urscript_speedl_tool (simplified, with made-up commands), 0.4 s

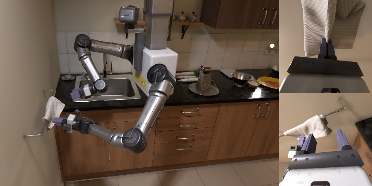R -373 655 1225, -95 27 -18, -13 20 97, 60. L -435 735 1043, -99 -14 2, -14 99 0, 2. Base. Camera 1724, 2 46 89, 100 -5 0

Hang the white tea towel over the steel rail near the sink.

right: speedl(in_tool([0.000, 0.000, 0.000, 0.00, 0.00, 0.00]), a=5)
right: rq_move(91)
left: speedl(in_tool([0.000, 0.000, 0.000, 0.00, 0.00, 0.00]), a=5)
left: rq_move(133)
set_base([0.000, 0.000, 0.000])
